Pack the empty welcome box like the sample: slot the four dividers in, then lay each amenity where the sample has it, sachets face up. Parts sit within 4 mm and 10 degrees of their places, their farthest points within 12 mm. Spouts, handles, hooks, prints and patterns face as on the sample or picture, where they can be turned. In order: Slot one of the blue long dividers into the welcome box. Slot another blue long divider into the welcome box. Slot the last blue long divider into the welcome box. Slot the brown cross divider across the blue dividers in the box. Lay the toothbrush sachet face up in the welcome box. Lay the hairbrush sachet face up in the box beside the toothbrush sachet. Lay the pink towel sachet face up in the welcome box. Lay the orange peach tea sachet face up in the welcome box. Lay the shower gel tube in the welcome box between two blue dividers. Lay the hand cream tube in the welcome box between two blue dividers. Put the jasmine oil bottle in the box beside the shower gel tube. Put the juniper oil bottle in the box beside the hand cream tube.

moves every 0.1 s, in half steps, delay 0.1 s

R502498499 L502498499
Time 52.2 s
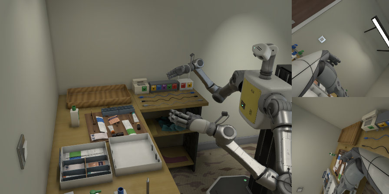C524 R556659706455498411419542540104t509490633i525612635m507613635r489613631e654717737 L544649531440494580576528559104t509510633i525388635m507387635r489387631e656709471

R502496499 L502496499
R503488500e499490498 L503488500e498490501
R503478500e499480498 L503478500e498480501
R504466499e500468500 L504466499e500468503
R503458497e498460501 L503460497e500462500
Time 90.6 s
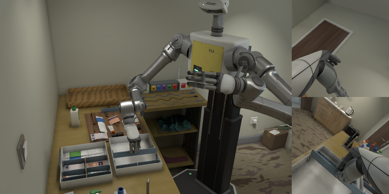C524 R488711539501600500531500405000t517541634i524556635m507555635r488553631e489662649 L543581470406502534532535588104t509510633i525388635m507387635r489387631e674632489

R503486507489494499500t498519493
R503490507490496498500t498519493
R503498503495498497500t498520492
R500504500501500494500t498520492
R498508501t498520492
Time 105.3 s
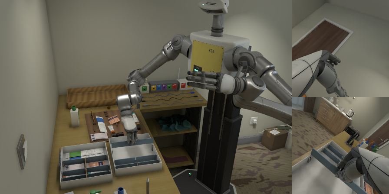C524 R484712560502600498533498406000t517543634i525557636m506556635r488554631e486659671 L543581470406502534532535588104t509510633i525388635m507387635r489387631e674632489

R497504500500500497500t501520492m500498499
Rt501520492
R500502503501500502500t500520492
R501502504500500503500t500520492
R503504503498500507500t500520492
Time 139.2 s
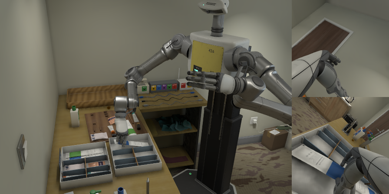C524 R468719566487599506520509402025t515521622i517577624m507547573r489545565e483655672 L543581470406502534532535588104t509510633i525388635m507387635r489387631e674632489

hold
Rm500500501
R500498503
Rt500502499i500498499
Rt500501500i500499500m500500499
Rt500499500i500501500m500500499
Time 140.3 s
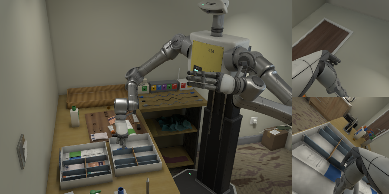C524 R468721566487599506520508402028t514519622i517579624m507547573r489545565e483655672 L543581470406502534532535588104t509510633i525388635m507387635r489387631e674632489

Rt499496503m500500506r500499505
Rt500499501m500500505
Ri500505502r500500502
Ri500506502r500500501
Ri500507501m500500501r500500501
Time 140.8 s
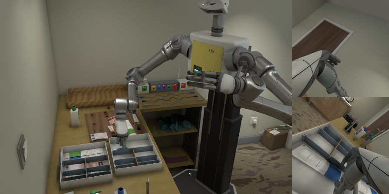C524 R468721566487599506520508402033t514516625i517582627m507547580r489544571e483655672 L543580470406502534532535588104t509510633i525388635m507387635r489387631e673632489

hold
Ri499508501
hold
Ri499508501
hold
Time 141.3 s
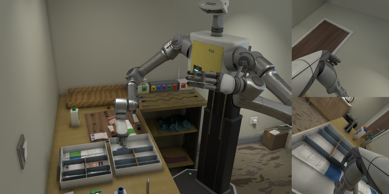C524 R468721566487599505520508402034t514516625i516585627m507547580r489544571e483655672 L543580470406502534532535588104t509510633i525388635m507387635r489387631e673632489

hold
hold
R501476502
R501450504502496499500i500507501
R505440519503482497500i500501500
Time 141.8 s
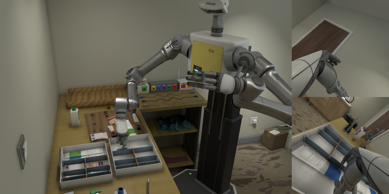C524 R468716566487599505521508403037t514516625i516592628m507547580r489544571e481653673 L543581470406502534532535588104t509510633i525388635m507387635r489387631e673632489

R510452541503464495500i500496499
R513470554505452493500i500494499
R512486560506448492500
R514496558508446491500
R513500557508444491500
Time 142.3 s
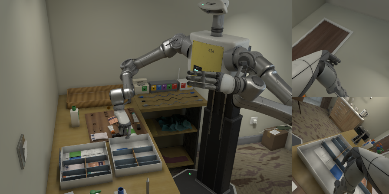C524 R471709578489599505557511418035t514516625i516586627m507547580r489544571e473639679 L543580470406502534532535588104t509510633i525388635m507387635r489387631e674632489

R513500554507444489500
R511498555508444491500
R514498555508444491500
R514500555508444491500
R511500555508444491500
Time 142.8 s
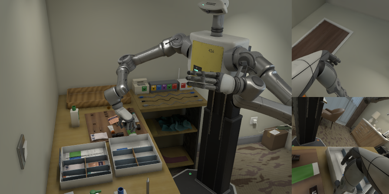C524 R474709591493600506589509456035t514516625i516586627m507547580r489544571e470633678 L543580470406502534532535588104t509510633i525388635m507387635r489387631e674632489

R513500554508444491500
R513498554506444492500
R514500555506446492500
R514500558509446492500
R514504558509446492500
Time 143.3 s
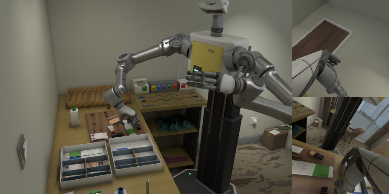C524 R478709605496599509600504503035t514516625i516586627m507547580r489544571e469630677 L543580470406502534532535588104t509510633i525388635m507387635r489387631e674632489

R513524554508450494500
R512546547506458495500
R508560529505474496500
R503558513
R501538504
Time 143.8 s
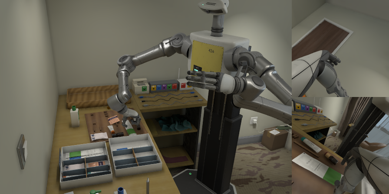C524 R480720614497599512595499532035t514516625i516586627m507547580r489544571e471635674 L543580470406502534532535588104t509510633i525388635m507387635r489387631e674632489

R501514502
hold
hold
R503514503
R503530503498500501500
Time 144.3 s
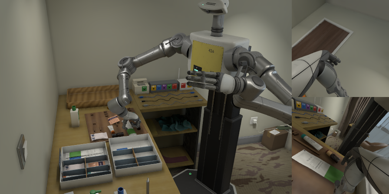C524 R480723614496599512595500532035t514516625i516586627m507547580r489544571e471637673 L543580470406502534532535588104t509510633i525388635m507387635r489387631e674632489

R503538503
R501534504
R503520503
R501506502
hold
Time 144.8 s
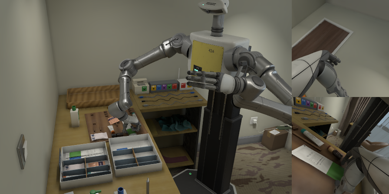C524 R480729614496599512595500532035t514515625i516586626m507547580r489544571e473640672 L543580470406502534532535588104t509510633i525388635m507387635r489387631e674632489

Rt500500501i500500501
Rt500501499i500498498
Rt501504497i500494497
R500502503t501505497
Ri501495499
Ri500496500
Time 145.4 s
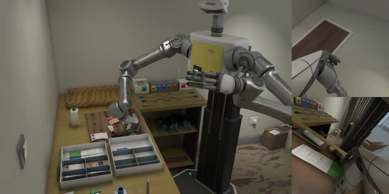C524 R480730614496599512595500532028t515520622i517580624m507547580r489544571e473641672 L543581470406502534532535588104t509510633i525388635m507387635r489387631e674632489

hold
Rt500502500i500498500
Rt499500501
Rt500503500i501496498m500500499r500500499
Rt500503500i501495498m500500497r500500497
Rt500505499i501494499m500500496
Rr500500497
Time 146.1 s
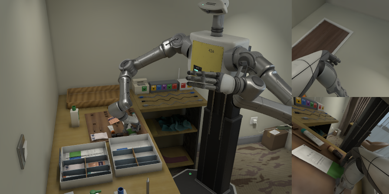C524 R480729614496599512595500532025t515521622i517576623m507547578r489544569e473640672 L543580470406502534532535588104t509510633i525388635m507387635r489387631e674632489

Ri500495499m500500497r500500497
Rt500506499m500500497r500500497
Rm500500497r500500497
Ri501495499m500500497r500501497
R501496502t500506499m500500497r500501497
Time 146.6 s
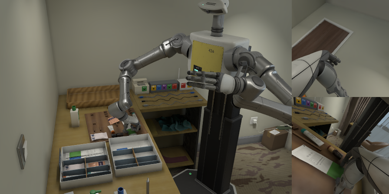C524 R480729614496599512595500532024t515522622i517575623m507547574r489544565e473640672 L543581470406502534532535588104t509510633i525388635m507387635r489387631e674632489

R501474502t500505499i500496499m500500497
R501448502t500505499m500501497r500501498
R498426494497510500500t500504499i500497499
R496422485496522501500i500498499m500501500r500501500
R490438472493536503500t500503499m500500502r500500502
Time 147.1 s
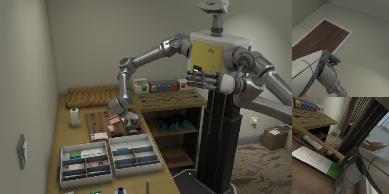C524 R479718613496599511596501528024t515522622i517576623m507548569r489545562e470634676 L543580470406502534532535588104t509510633i525388635m507387635r489387631e674632489

R487462464491548505500t500502500m500500503
R486478460490554503500t500502500r500499502e500490518
R485484463488554504500t500503500
R488486463488554504500
R487486464489554506500t500504499i500497499
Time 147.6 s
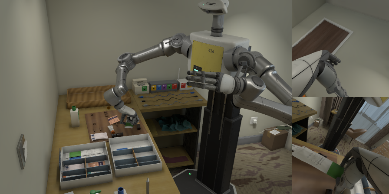C524 R476710604495600505599506485024t515522622i517576623m507548572r489545564e470631682 L543581470406502534532535588104t509510633i525388635m507387635r489387631e674632489

R488486463488554507500m500500499r500501499
R488486463488552507500t500503499
R489488465487552506500
R488488463487554506500
R488488463487554506500
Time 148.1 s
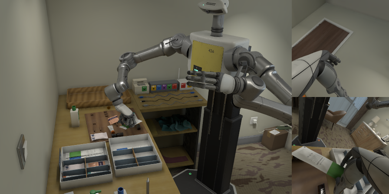C524 R472707594491600499581507441024t515522622i517576623m507548571r489546563e473633689 L543580470406502534532535588104t509510633i525388635m507387635r489387631e674632489

R488488463489554506500
R488488463489554506500
R488486460488554507500
R489486458486554509500
R490492459488550507500
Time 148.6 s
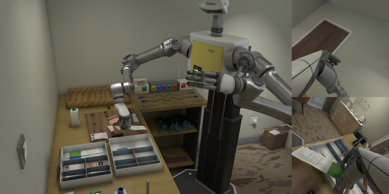C524 R469704583485599496544503410024t515522622i517576623m507548571r489546563e478640692 L543580470406502534532535588104t509510633i525388635m507387635r489387631e674632489

R493514472491536505500
R497532487495520504500
R499528496
hold
hold
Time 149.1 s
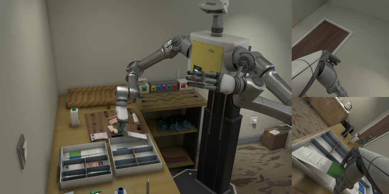C524 R467707578481598495523500403024t515522622i517576623m507548571r489546563e483649690 L543581470406502534532535588104t509510633i525388635m507387635r489387631e673632489

hold
R498512504499502496500
R495526504500502490500
R495534504
R498534501500500497500
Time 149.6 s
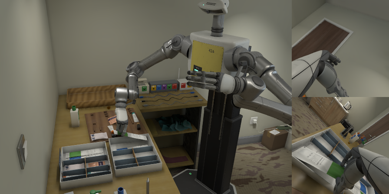C524 R466711578485599495523499403024t515522622i517576623m507548571r489546563e483650689 L543580470406502534532535588104t509510633i525388635m507387635r489387631e673632489

R501534502t500504500m500500499
R503530503
R503518503
hold
Rt500503499m500500501
